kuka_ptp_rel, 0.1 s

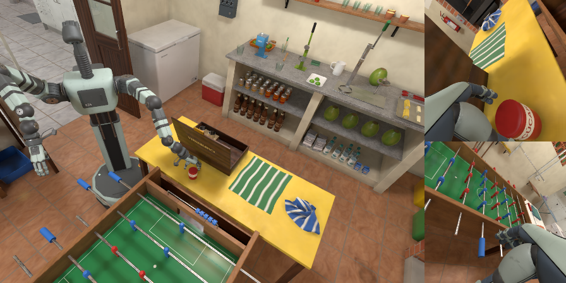R joints 156 28 16 117 28 -1 -18, 519 -247 318, 0 0 -100, 100 0 0, 81, tips 13 -10 103, 18 89 104, 3 90 105, -11 90 102. L joints 101 23 9 59 39 -9 29, 582 484 89, 0 0 -100, -34 -94 0, 77, tips 13 6 104, 20 -84 105, 5 -84 106, -8 -34 55. Torso joints 808. Base. Camera 1456 173 1281, -63 31 -71, 36 93 8

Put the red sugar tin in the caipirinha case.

L: PTP_REL {A1 -1.46, A2 -0.20, A3 0.12, A4 -1.20, A5 -0.42, A6 0.00, A7 0.28}
L: GRIP(77.0)
